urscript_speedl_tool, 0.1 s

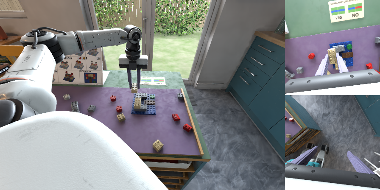R 396 156 -90, 0 100 0, 67 0 -74, 128. L -42 397 531, 0 100 0, 100 0 -4, 30. Base. Head 48 41. Camera 503, 0 66 76, 100 0 0

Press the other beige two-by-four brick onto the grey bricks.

speedl(in_tool([0.000, 0.000, 0.000, 0.00, 0.00, 0.00]), a=5) # right
rq_move(0) # right
speedl(in_tool([-0.002, 0.047, 0.048, 0.00, 0.00, 0.00]), a=5) # left
rq_move(252) # left
set_base([0.000, 0.000, 0.00])
set_head([0.00, 0.00])
